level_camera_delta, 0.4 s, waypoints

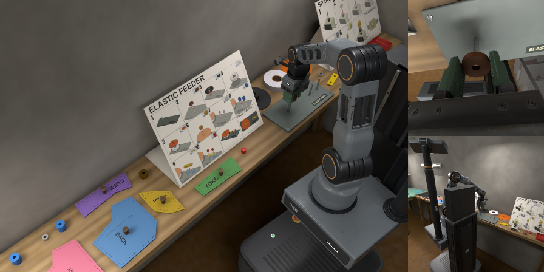R 329 1008 1081, 0 100 0, 72 0 69, 39. Base. Camera 1906, 0 75 66, 100 0 0

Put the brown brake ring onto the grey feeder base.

R500506500500500500491 B500500500
